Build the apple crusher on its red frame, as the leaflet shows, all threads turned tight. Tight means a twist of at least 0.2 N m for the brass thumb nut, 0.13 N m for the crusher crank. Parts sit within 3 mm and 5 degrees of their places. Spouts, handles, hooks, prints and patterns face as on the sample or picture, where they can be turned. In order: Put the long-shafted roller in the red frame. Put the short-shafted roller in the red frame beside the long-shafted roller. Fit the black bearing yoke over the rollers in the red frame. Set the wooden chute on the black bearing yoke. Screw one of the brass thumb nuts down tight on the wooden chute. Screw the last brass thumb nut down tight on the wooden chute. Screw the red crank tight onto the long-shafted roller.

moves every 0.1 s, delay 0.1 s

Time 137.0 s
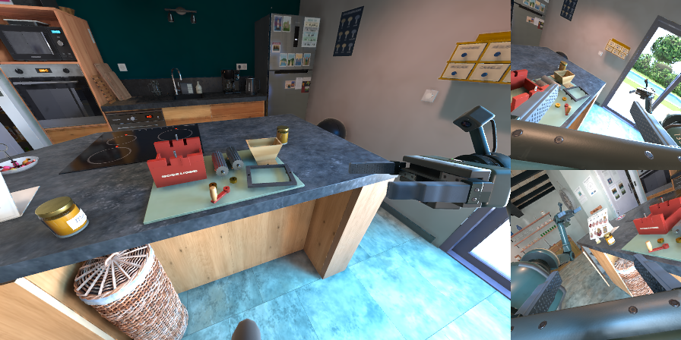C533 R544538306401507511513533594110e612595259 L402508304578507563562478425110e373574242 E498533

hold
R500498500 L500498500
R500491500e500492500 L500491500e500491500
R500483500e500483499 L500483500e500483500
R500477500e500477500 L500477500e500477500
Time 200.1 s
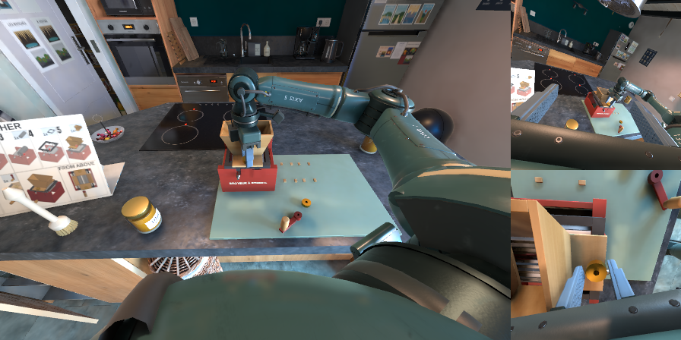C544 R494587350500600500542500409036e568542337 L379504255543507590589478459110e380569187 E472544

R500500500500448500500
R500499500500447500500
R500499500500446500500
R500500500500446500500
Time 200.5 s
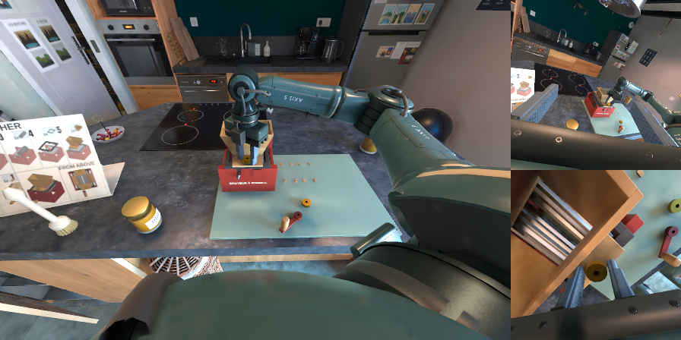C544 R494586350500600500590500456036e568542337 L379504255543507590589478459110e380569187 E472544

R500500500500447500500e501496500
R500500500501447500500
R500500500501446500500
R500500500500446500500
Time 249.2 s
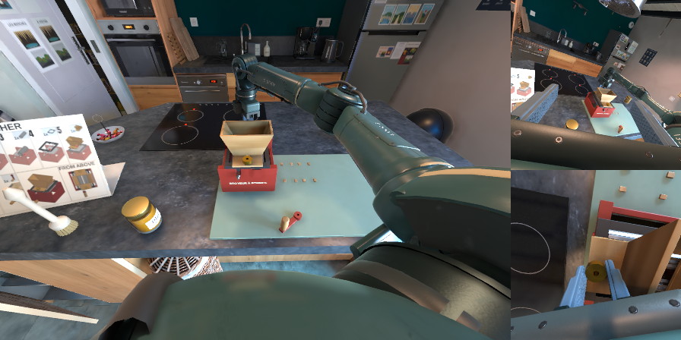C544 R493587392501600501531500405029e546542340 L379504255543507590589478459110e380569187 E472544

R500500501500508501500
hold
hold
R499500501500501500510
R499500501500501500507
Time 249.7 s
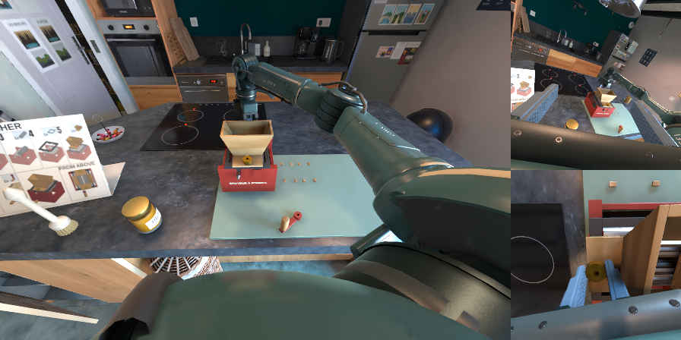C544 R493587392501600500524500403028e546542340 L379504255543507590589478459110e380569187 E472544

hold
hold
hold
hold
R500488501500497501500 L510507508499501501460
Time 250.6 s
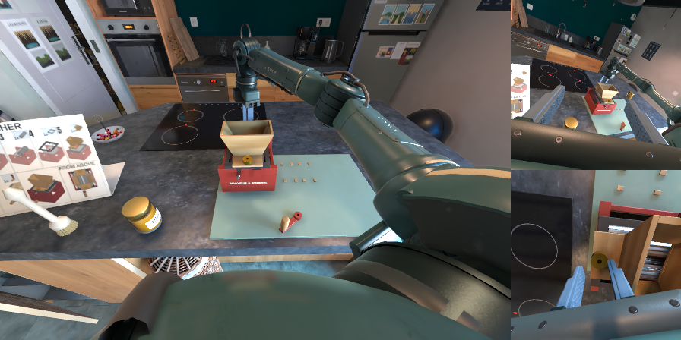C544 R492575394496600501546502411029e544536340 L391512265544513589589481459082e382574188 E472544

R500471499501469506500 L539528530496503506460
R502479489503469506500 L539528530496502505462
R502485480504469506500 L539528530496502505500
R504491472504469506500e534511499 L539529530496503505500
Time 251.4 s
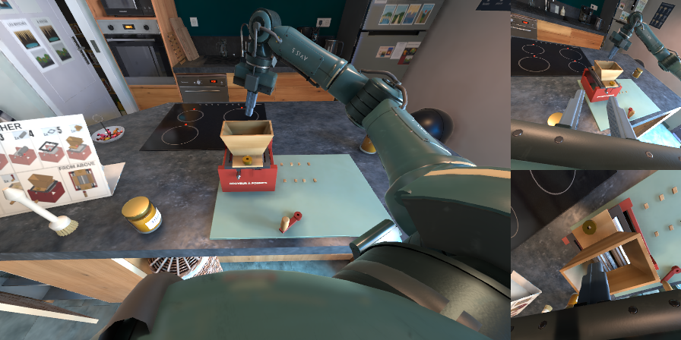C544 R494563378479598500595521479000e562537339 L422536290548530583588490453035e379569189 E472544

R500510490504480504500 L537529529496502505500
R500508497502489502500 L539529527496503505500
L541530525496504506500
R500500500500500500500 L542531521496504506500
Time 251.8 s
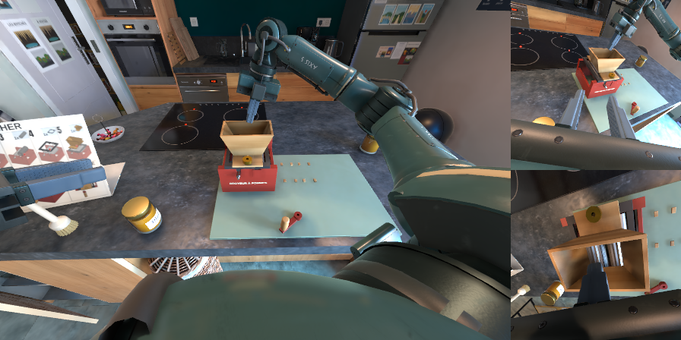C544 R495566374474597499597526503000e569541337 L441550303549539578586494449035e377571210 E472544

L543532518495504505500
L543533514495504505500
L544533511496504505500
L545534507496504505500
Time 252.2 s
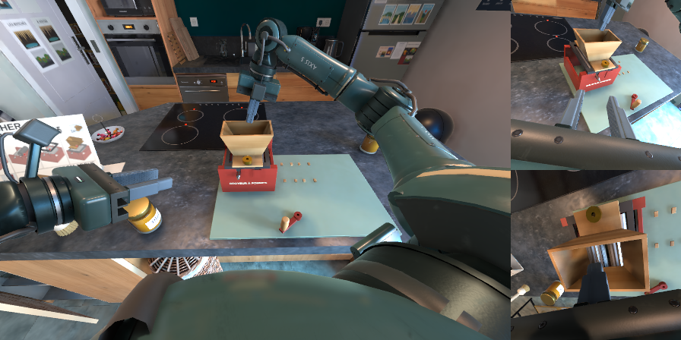C544 R495566374474597499597526503000e569541337 L460564310550548572583496444035e385579229 E472544

L545533503496504505500
L546534499496504505500
L546534497496504505500
L545533496496505504500
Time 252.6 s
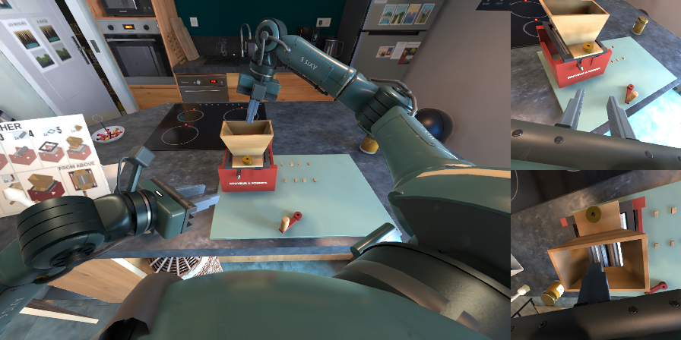C544 R495566374474597499597526503000e568541337 L479579311550556566580499440035e397587241 E472544

L545533495497505504500
L544534494497505504500
L544533494496505504500
L543531494496505504500
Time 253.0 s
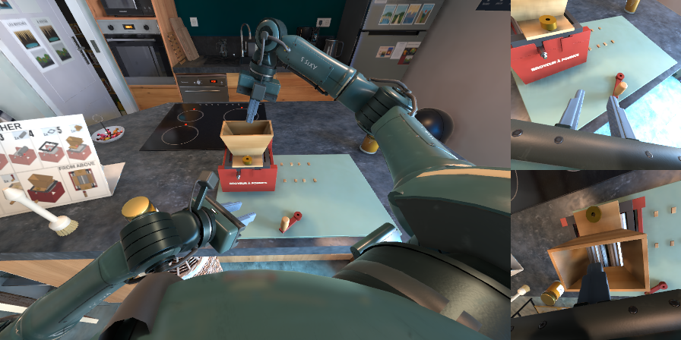C544 R495566374474597499597526503000e568541337 L499593309552562559575500434035e411594248 E472544

L541529494496505504500
L534524495497505503500
L525518496497504502500
L514510498
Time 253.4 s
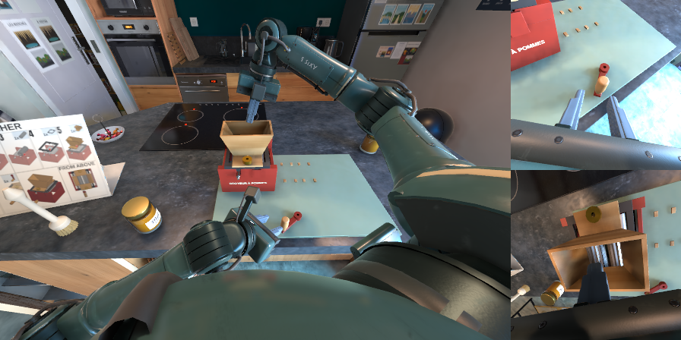C544 R495566374474597499597526503000e568541337 L514604307552568552571500429035e422597252 E472544

hold
L500500500500500500500
hold
L501500501
L505504506
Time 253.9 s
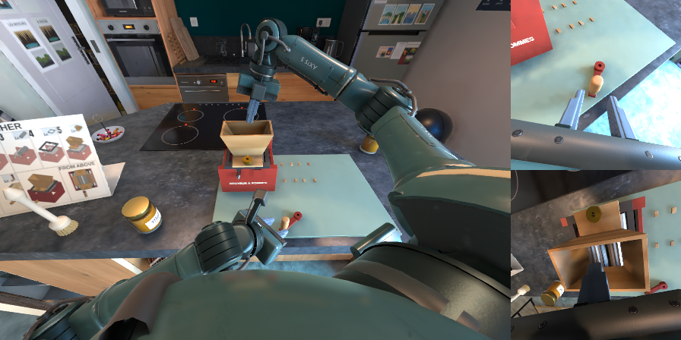C544 R495566374474597499597526503000e569541337 L515605307552568551570500429035e423598252 E472544

L510508512501499500500
L514513514
L515516514
L512514511500500499500
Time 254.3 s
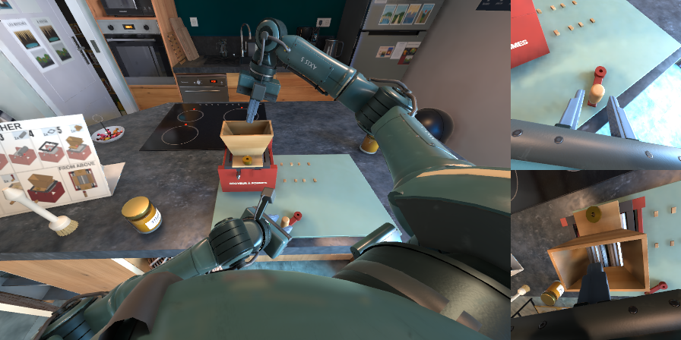C544 R495566374474597499597526503000e568541337 L519609312552568552571500429035e427598253 E472544

L508510508
L504505504
hold
hold
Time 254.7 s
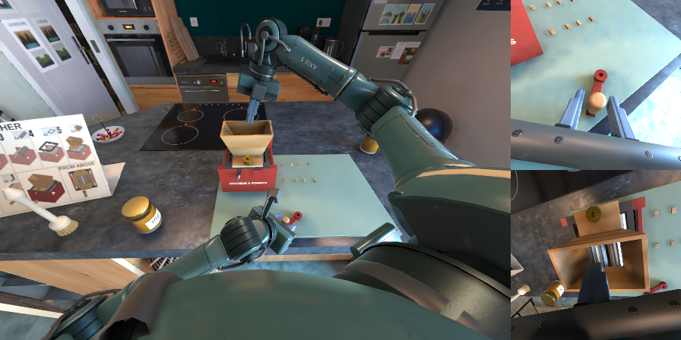C544 R495566374474597499597526503000e569541337 L522613315552567552571500429035e430599254 E472544

L500500500500500500475
hold
hold
hold
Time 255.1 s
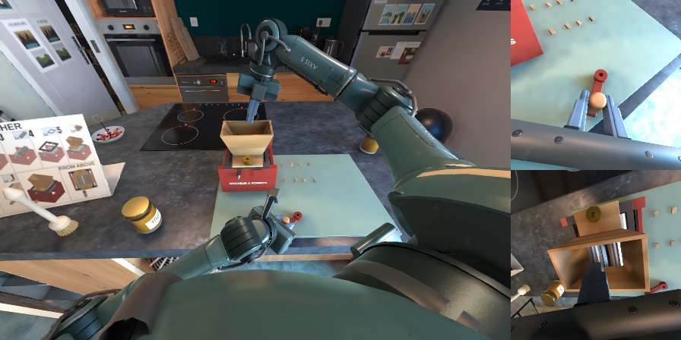C544 R495566374474597499597526503000e569541337 L522613315552567552571500429022e430599254 E472544

hold
hold
R497510500 L497491501503503504500
R494521500 L495484503506506509500
R492530499 L491483504509510515500
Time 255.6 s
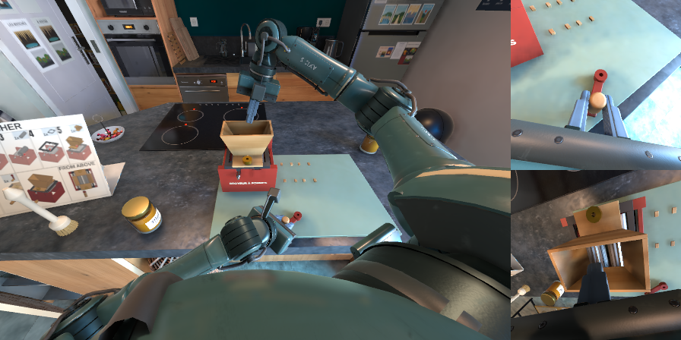C544 R494569374474597499597526503000e568543337 L522611315551568553569505427021e429596257 E472544

R491534499 L488487505512513520500
R491536499 L487489505513516522500
R491533500 L487490506512516523500
R493526500 L486490506512517523500
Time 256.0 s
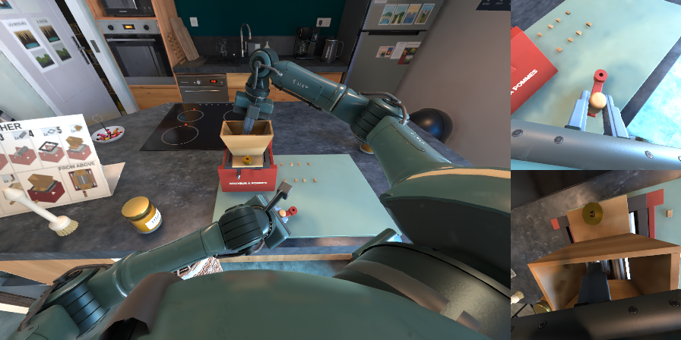C544 R491581374474597499597526503000e568547337 L518606317543572555551531420021e426588264 E472544

R495517500 L486490506511517523500
R498508499 L486490505510516524500
L487489505510517524500
L487489506509517524500
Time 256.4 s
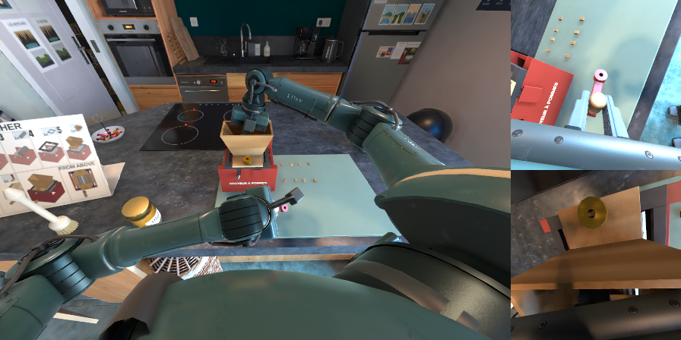C544 R488590373474597499597526503000e567551337 L511600319529576558509559419021e423571274 E472544

L486489506508517524500
L487489505507517524500
L487489505506517524500
R500500500 L486489506505518525500
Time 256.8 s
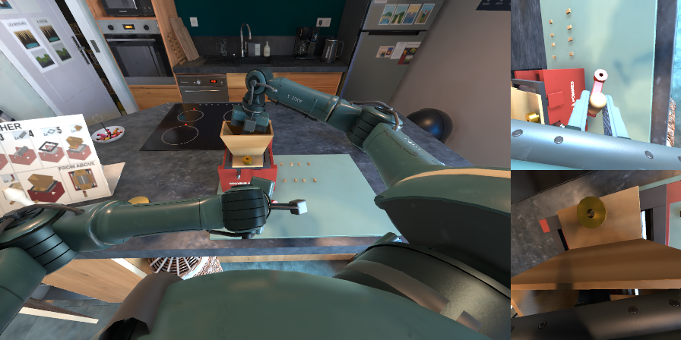C544 R489590373474597499597526503000e567551337 L506596321516577561467563430021e423556279 E472544

L486489506504517525500
L486489506504517525500
L487489505503518525500
L487488505502517525500
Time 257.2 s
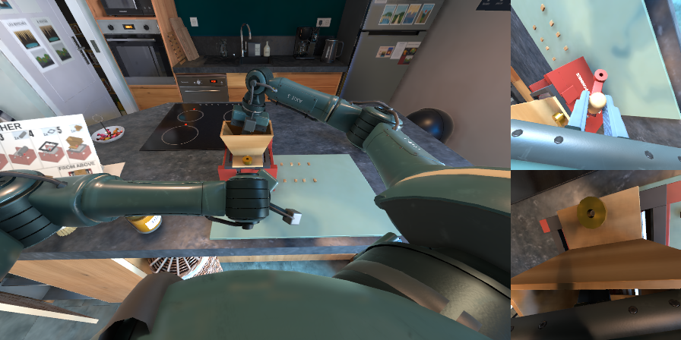C544 R489590373474597499597526503000e567551337 L500591324504577563429547447021e424542281 E472544

L486488505502517526500
L487489506501517526500
L489491507500517525500
L491492509499517526500
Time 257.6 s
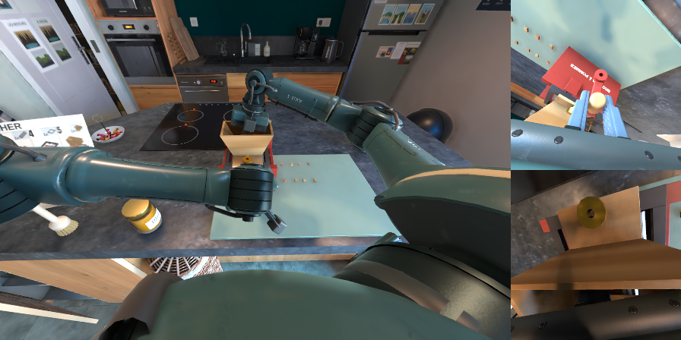C544 R489590373474597499597526503000e567551337 L494586326491575565406515469021e427530282 E472544

L493494509498516526500
L496496509498514523500
L497498507498512518500
L498499504499507510500
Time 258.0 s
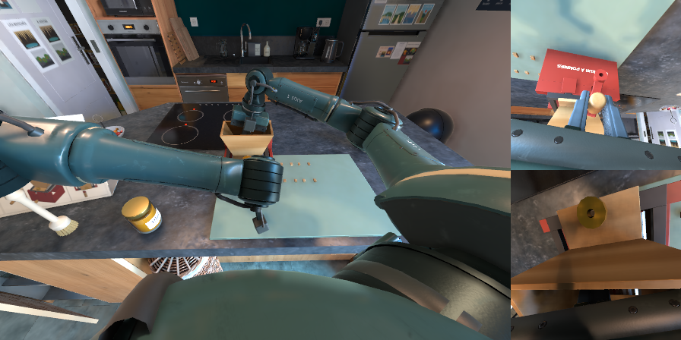C544 R488590373474597499597526503000e567551337 L492584329480572567402484489021e432524282 E472544

hold
hold
L501498503
L502498507
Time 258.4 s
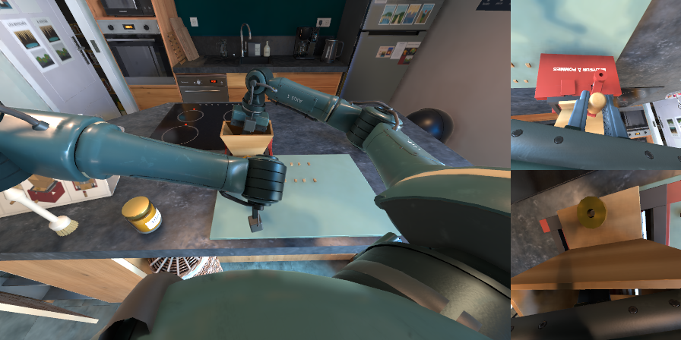C544 R488590373474597499597526503000e567551337 L492584331478571567403475495021e434522282 E472544

L502499508
L502499507
L501499506
L500499505
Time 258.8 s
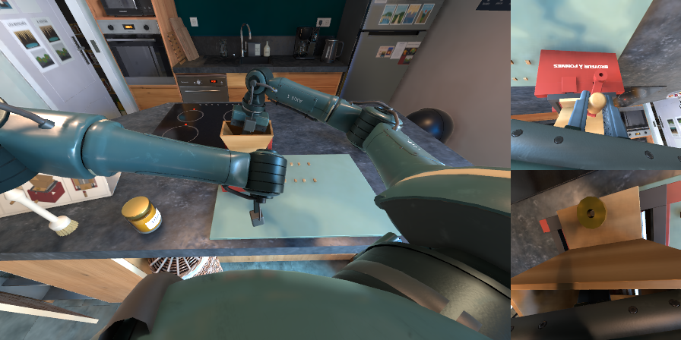C544 R488590373474597499597526503000e567551337 L492584334478571567403475495021e435522282 E472544

L500500505
L500500505
L500500503
hold
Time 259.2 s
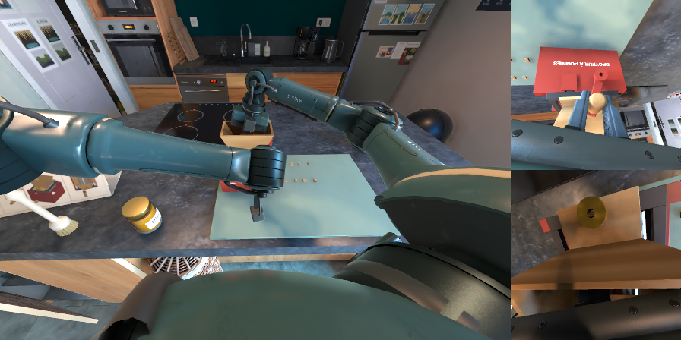C544 R489590373474597499597526503000e567551337 L492584336478571567403475495021e435522283 E472544

hold
R498505501499500501500 L503500501501500508500
R497510501 L506502501501499515500
R499508500 L505501501501499511500
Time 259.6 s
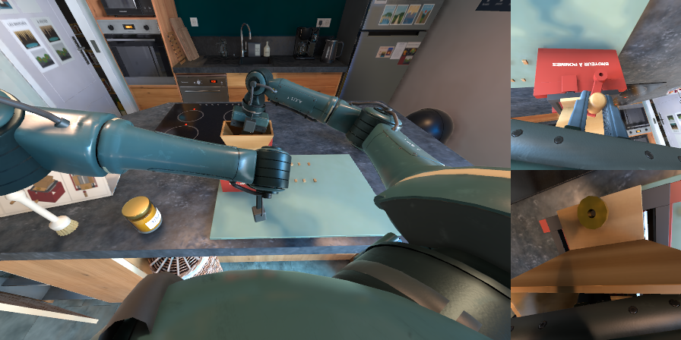C544 R488591374473596498596527503000e567552337 L494585336471568567407465495021e441522283 E472544

L501500501500500504512
R500504500500500499500
hold
hold
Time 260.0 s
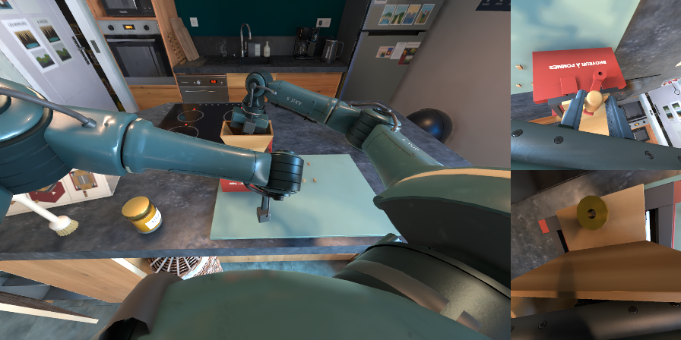C544 R488591374473596499596527503000e567552337 L494584336468567567408461495033e443522284 E472544

L500500499
L500499497
L501498494e498502500
L502495488
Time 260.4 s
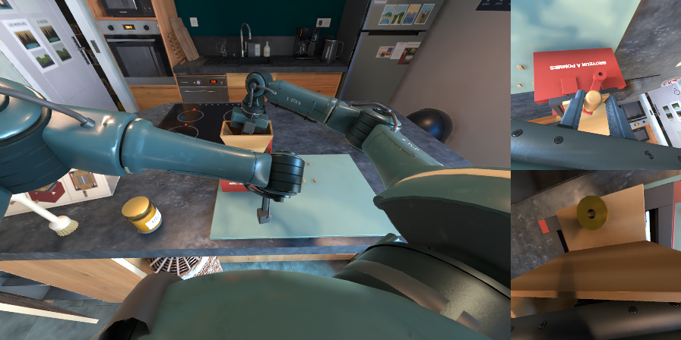C544 R488591374473596499596527503000e567552337 L494584335468567567408462495033e443522283 E472544

L503493481
L504491478
L505492479
L503496488
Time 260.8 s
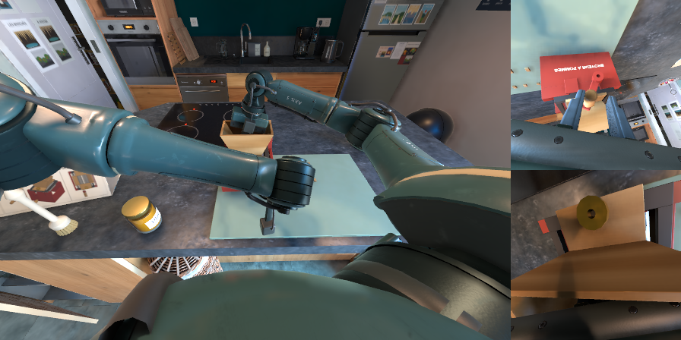C544 R488591374473596499596527503000e567552337 L496580326469567567408462495033e443519283 E472544

L501499496
hold
hold
hold
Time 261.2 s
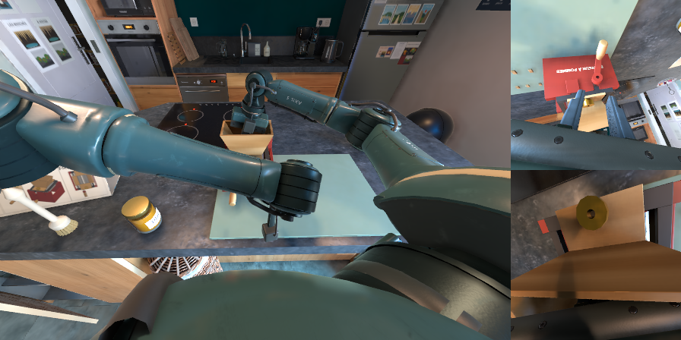C544 R488591374473596499596527503000e567552337 L496580325468567567408462495033e443519283 E472544

hold
hold
hold
R501503500 L506507511500500498467
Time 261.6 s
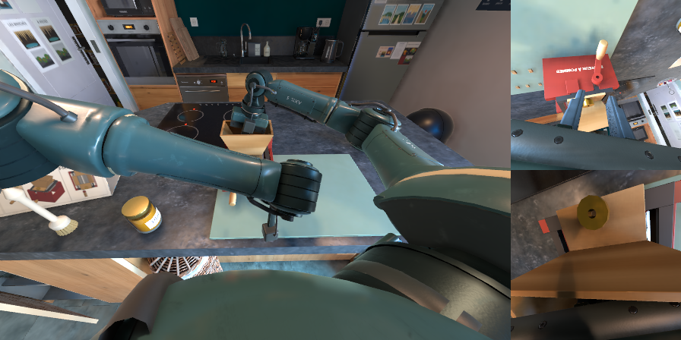C544 R488591374473596499596527503000e567552337 L496580325468567567408462495033e443519283 E472544

R501502500 L513516523500500496500
L518526530500500494500e513524506
L519531529500500493500e507542507
L513530513500501491500e497540505
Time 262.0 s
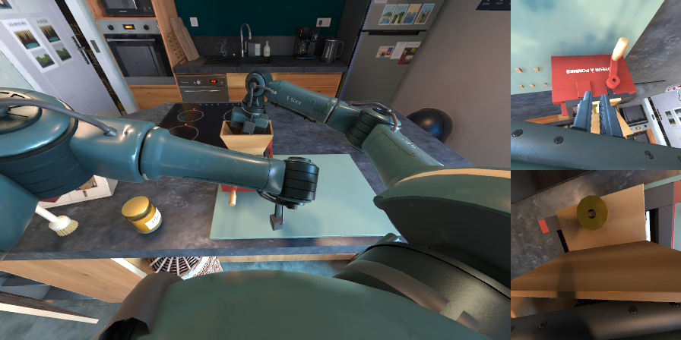C544 R488591374473596499596527503000e567552337 L503590336473570567405469495003e447530285 E472544

L504525496500501491500e490526502
L499517490500500493500e486513500
L497515490500500494500
L495523490500500490500
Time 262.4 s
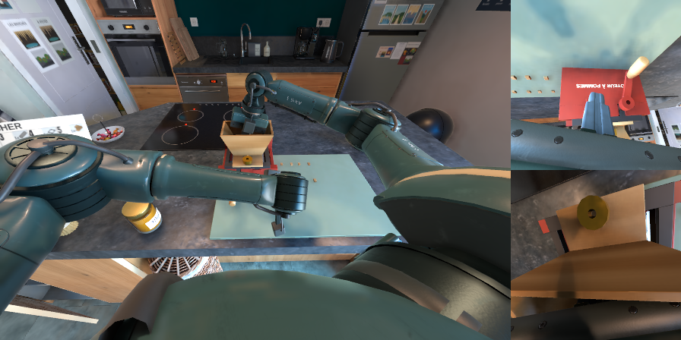C544 R488591374473596499596527503000e567552337 L504597334481572567402478495000e444537286 E472544

L492532491499500486500
L491532497499500486500
L492527503499501489500
L488522503499501493500
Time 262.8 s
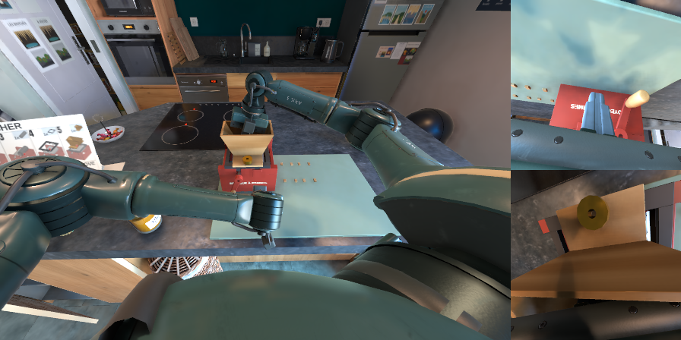C544 R488591374473596499596527503000e567552337 L501609331494575566400496495000e435544284 E472544

L481518501
L468513499
L458508498
L454497499
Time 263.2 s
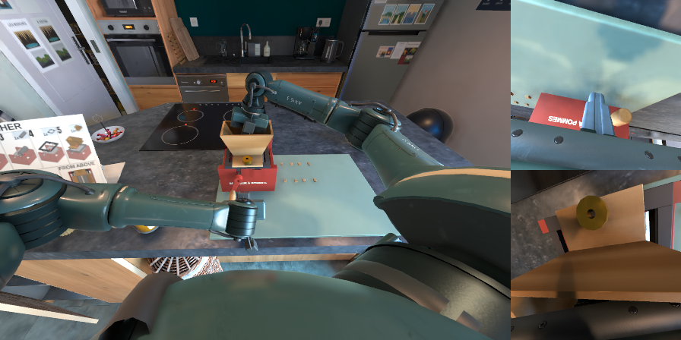C544 R488591374473596499596527503000e567552337 L487617331498575566400500496000e421547280 E472544

L455487499
L462475500
Re500500500 L469464501e471475484
L482456501500499500500
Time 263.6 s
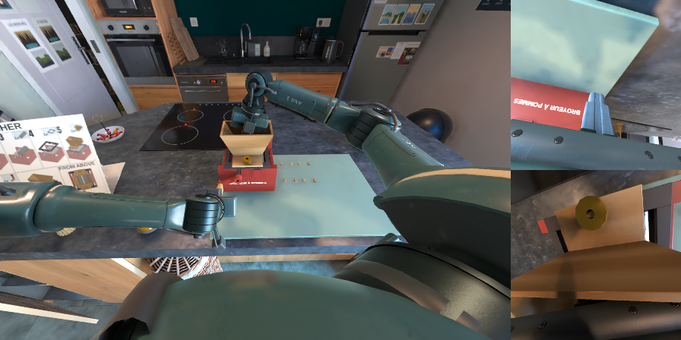C544 R488591374473596499596527503000e567552337 L471607331498575566400501496000e406538273 E472544

L494453501
L509453502
L520457503
L533465503
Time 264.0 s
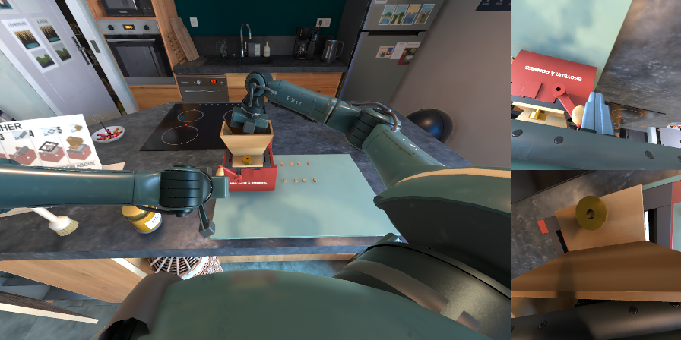C544 R488591374474596499596526503000e567551337 L473587331498575566400501496000e406527272 E472544

L542476502
L546490502
L547502502
L544516502
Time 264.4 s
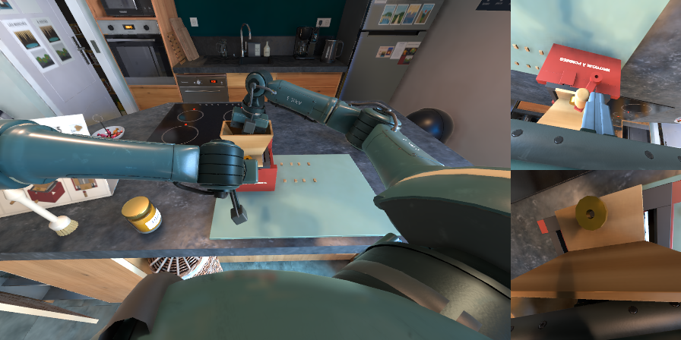C544 R488591374474596499596526503000e567551337 L492582332497575566400501495000e422524280 E472544

L539527502
L527537501
L517543500
L503545500
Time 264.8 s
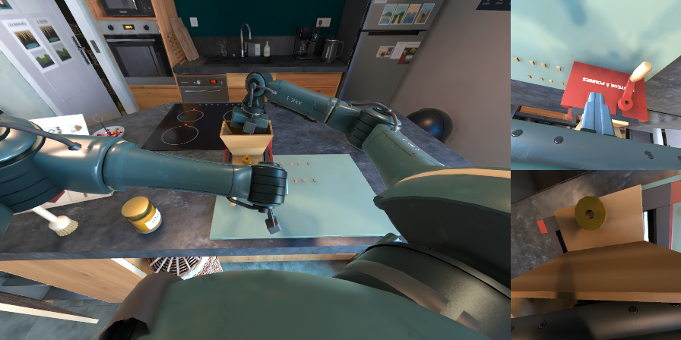C544 R488591374474596499596526503000e567551337 L505597332497575566400500495000e436533284 E472544

L491545500
L477541500
L467534499
L459521498
